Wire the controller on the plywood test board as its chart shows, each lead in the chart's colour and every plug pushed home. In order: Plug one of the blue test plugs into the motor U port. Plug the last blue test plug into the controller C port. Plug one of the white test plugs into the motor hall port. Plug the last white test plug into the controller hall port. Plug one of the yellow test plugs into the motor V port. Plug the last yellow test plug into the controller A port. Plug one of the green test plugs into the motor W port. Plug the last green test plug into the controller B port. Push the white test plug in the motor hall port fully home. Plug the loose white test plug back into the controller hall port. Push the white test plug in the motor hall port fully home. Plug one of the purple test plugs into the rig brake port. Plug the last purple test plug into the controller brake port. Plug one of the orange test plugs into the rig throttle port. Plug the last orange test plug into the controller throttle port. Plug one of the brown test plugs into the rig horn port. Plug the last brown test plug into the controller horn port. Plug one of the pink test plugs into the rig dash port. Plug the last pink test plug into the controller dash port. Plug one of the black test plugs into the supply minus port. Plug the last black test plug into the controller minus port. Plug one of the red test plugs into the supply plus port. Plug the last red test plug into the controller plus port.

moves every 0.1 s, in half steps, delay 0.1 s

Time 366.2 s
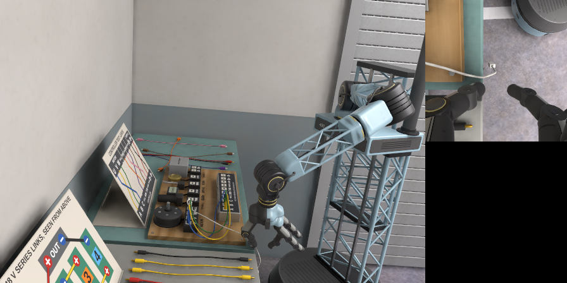C519 R560691552506598521600494497036t500470676i530625657m500529678r470623659e652567572

hold
hold
hold
hold
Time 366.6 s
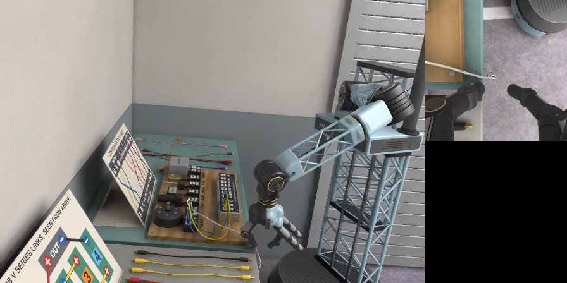C519 R560691552506598521600494497036t500469676i530625657m500529678r470623659e652567572

hold
hold
hold
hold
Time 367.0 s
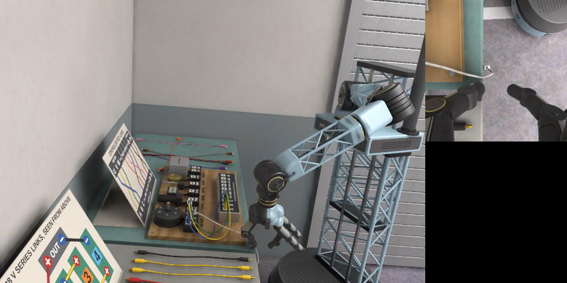C519 R560691552506598521600494497036t500469676i530625657m500529678r470623659e652567572

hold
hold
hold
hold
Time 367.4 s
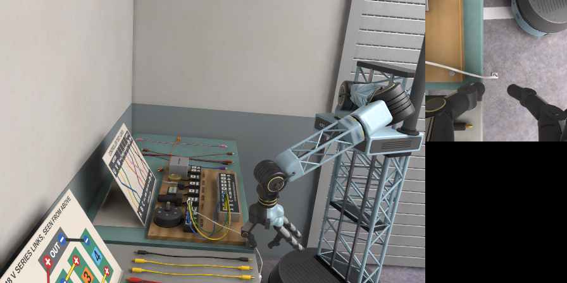C519 R560691552506598521600494497036t500469676i530625657m500529678r470623659e652567572

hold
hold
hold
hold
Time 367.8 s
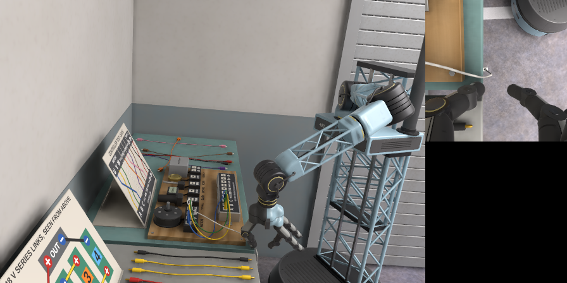C519 R560691552506598521600494497036t500469676i530625657m500529678r470623659e652567572

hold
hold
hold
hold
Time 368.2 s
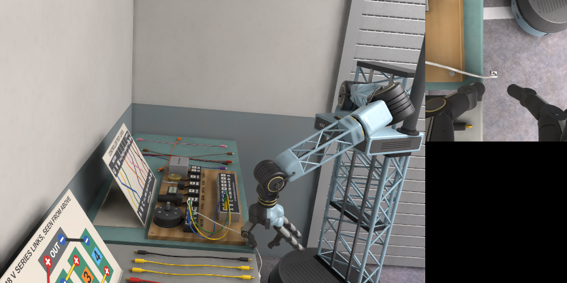C519 R560691552506598521600494497036t500469676i530625657m500529678r470623659e652567572

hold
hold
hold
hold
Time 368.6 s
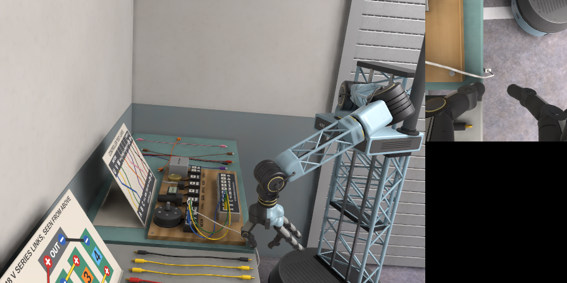C519 R560691552506598521600494497036t500469676i530625657m500529678r470623659e652567572

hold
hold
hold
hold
